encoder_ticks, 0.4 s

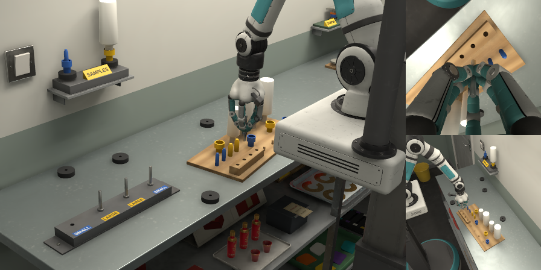R joints 10 24 131 0 25 -10, 439 -69 142, 0 0 -100, 100 0 0, 1, tips 0 -9 146, 9 -3 147, 5 7 146, -5 7 148, -8 -2 147. Torso joints 820. Base. Camera -489 1265 865, 57 -70 -42, -76 -64 4
2165,2319,3542,2046,2328,1933,1,0,-9,146,9,-3,147,5,7,146,-5,7,148,-8,-2,147,820,0,0,2048

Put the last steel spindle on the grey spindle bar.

2004,2319,3522,2049,2350,2091,22,0,12,132,-19,6,124,-12,-16,125,15,-20,122,20,7,124,820,0,0,2048
